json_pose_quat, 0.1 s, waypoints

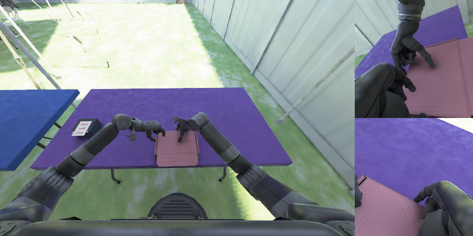R 472 -5 840, -22 34 -91, 97 12 -19, 55, tips 15 -2 124, 15 93 125, 6 43 74, -10 41 66, -21 39 60. L 429 107 874, -9 -24 -97, -49 85 -17, 26, tips 15 -18 124, 15 -76 125, 7 -43 74, -10 -40 66, -22 -39 60. Base. Head 0 49. Camera 73 1 1453, 66 0 -75, 0 -100 0
{"right": {"position": [0.472, -0.005, 0.840], "rotation": [0.201, -0.661, -0.722, -0.050], "gripper": 0.055, "thumb": [0.015, -0.002, 0.124], "index": [0.015, 0.093, 0.125], "middle": [0.006, 0.043, 0.074], "ring": [-0.010, 0.041, 0.066], "little": [-0.021, 0.039, 0.060]}, "left": {"position": [0.429, 0.107, 0.874], "rotation": [0.072, 0.247, -0.960, 0.108], "gripper": 0.026, "thumb": [0.015, -0.018, 0.124], "index": [0.015, -0.076, 0.125], "middle": [0.007, -0.043, 0.074], "ring": [-0.010, -0.040, 0.066], "little": [-0.022, -0.039, 0.060]}, "base": [0.000, 0.000, 0.000], "head": [0.001, 0.849]}

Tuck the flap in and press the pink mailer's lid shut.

{"right": {"position": [0.470, -0.005, 0.837], "rotation": [0.198, -0.660, -0.723, -0.052], "gripper": 0.051, "thumb": [0.015, 0.001, 0.124]}, "left": {"position": [0.380, 0.072, 0.879], "rotation": [0.081, 0.237, -0.962, 0.112], "gripper": 0.027, "thumb": [0.016, -0.019, 0.124], "index": [0.015, -0.075, 0.125], "little": [-0.021, -0.039, 0.060]}, "base": [0.000, 0.000, 0.001]}
